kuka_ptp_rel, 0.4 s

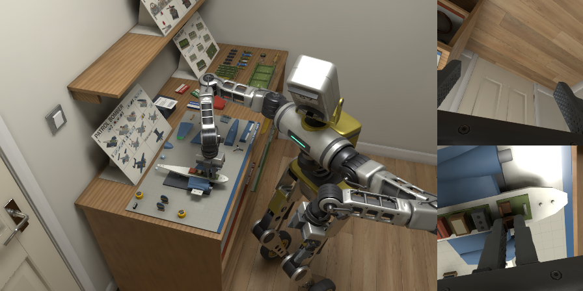R joints 99 63 -108 126 -93 79 -158, 349 -238 98, 0 0 -100, -65 76 0, 11. L joints -8 107 29 128 111 -76 14, 359 282 272, 29 -17 -94, 50 86 0, 110. Torso joints 390. Base. Camera 854 702 1228, -37 -64 -67, -85 53 -3

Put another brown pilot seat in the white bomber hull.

R: PTP_REL {A1 -1.05, A2 -0.16, A3 -0.50, A4 -0.21, A5 -1.20, A6 -0.93, A7 0.16}
R: GRIP(0.0)
